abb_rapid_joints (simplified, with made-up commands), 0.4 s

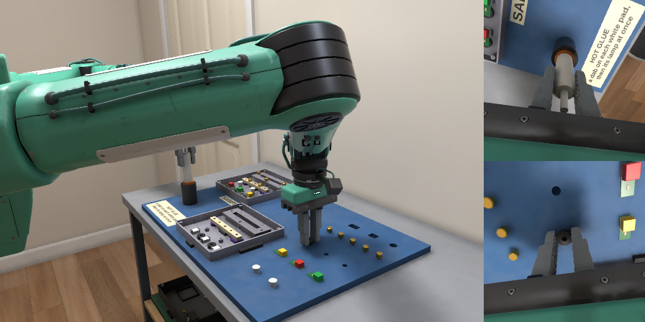R joints 101 29 -121 89 -79 65 -37, 640 -161 32, 0 0 -100, -100 -3 0, 18. L joints 93 50 -92 116 91 -89 -14, 518 210 136, 1 -1 -100, -98 -17 0, 23. Torso joints 577. Base. Camera 156 -785 438, 45 85 -28, 87 -48 -5
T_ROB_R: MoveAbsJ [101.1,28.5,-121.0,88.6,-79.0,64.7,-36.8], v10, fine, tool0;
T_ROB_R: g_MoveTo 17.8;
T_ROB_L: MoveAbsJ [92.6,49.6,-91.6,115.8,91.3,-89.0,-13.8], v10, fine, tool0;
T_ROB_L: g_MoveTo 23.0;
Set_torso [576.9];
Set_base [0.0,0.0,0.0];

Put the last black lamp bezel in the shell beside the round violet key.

T_ROB_R: MoveAbsJ [104.8,27.5,-119.3,94.8,-78.3,67.0,-30.2], v150, fine, tool0;
T_ROB_R: g_MoveTo 0.0;
T_ROB_L: g_MoveTo 0.1;
Set_base [-0.1,0.0,0.0];
